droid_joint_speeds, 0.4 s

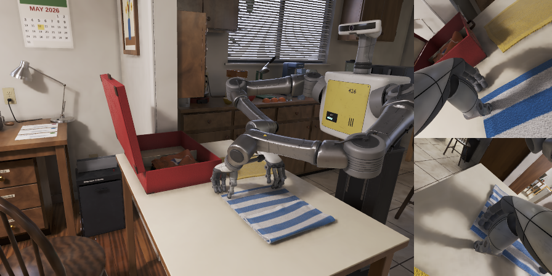R joints 77 45 -96 123 70 -30 1, 468 26 17, 0 5 -100, -11 99 5, 35, tips 14 25 134, 25 77 135, 6 77 135, -11 77 132. L joints 65 35 -63 83 91 -57 -32, 689 32 17, 0 2 -100, -10 99 2, 36, tips 14 -24 134, 25 -76 135, 6 -77 135, -11 -77 131. Torso joints 653. Base. Camera 1116 864 522, -36 -88 -30, -93 37 3

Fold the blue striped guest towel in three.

[0.00, -0.02, 0.00, -0.01, 0.00, 0.00, 0.01, 0.72, 0.002, 0.010, 0.000, 0.000, -0.011, 0.000, 0.000, -0.010, 0.000, 0.000, -0.013, 0.000, 0.00, 0.00, 0.01, -0.01, 0.01, 0.00, -0.02, 0.71, 0.000, -0.009, 0.000, 0.000, 0.008, 0.000, 0.000, 0.009, 0.000, 0.000, 0.011, 0.000, -0.001, 0.000, 0.000, 0.000]
